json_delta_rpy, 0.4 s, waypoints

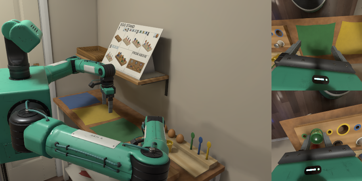R 535 -223 61, 0 0 -100, -22 97 0, 43. L 460 199 178, 0 0 -100, 0 100 0, 110. Base. Camera 116 -977 741, 38 86 -35, 92 -39 3

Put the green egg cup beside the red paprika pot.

{"right": {"position": {"x": -0.1, "y": 0.1, "z": -1.3}, "grip": 0.58}, "left": {"position": {"x": -0.2, "y": -0.1, "z": 0.1}, "rotation": {"roll": 0.0, "pitch": -0.1, "yaw": 0.0}}}
